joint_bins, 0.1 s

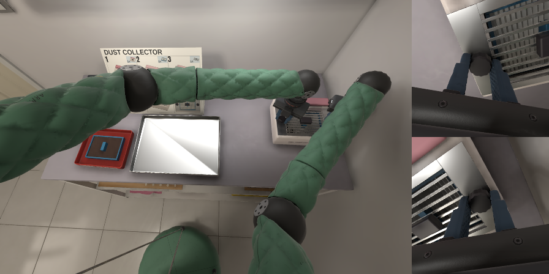R joints 39 -5 18 61 -15 -97 159, 940 -310 96, 0 0 -100, 13 -99 0, 28. L joints 60 5 -80 61 60 -80 -131, 859 -132 97, 0 0 -100, -10 -99 0, 28. Torso joints 930. Base. Camera 383 -77 775, 34 25 -91, 49 -87 -6

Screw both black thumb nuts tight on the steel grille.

129 128 129 127 128 127 129 93 128 127 128 127 129 127 126 93 128 128 128 128
